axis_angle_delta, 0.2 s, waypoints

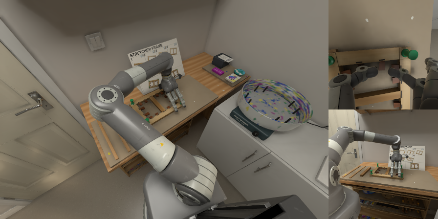R 573 -130 47, -10 -16 -98, -98 -15 12, 23, tips 0 -25 158, 30 113 166, 0 22 161, -30 114 166. Camera 12 130 691, 59 -22 -78, -35 -94 0

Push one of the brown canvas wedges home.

position: 0.2 0.3 2.7; rotation: 0.48 -0.72 0.50 1.1; gripper: 2.5; thumb: 0.0 -0.1 0.0; index: 0.0 1.0 -0.8; middle: 0.0 0.1 0.0; ring: 0.0 0.9 -0.8
